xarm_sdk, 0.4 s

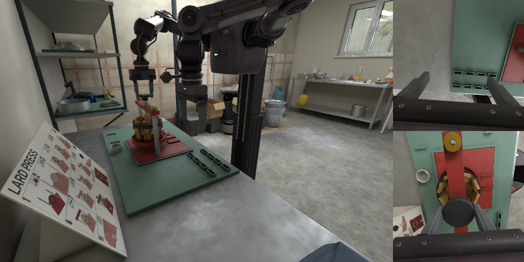R 554 -39 296, 0 0 -100, -100 0 0, 56. L 505 332 265, 0 0 -100, 0 -100 0, 110. Base. Camera 785 830 451, -48 -80 -36, -86 51 0
right.set_servo_cartesian([554.4, -38.8, 296.3, -180.0, 0.1, -89.9])
right.set_gripper_position(433)
left.set_servo_cartesian([505.2, 331.5, 264.5, 179.9, 0.1, 0.0])
left.set_gripper_position(850)
base.move(0.0, 0.0, 0.0)

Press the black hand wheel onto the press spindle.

right.set_servo_cartesian([553.3, -39.9, 276.8, -180.1, 0.0, -89.9])
right.set_gripper_position(358)
left.set_servo_cartesian([504.5, 331.4, 264.8, 179.9, 0.1, 0.0])
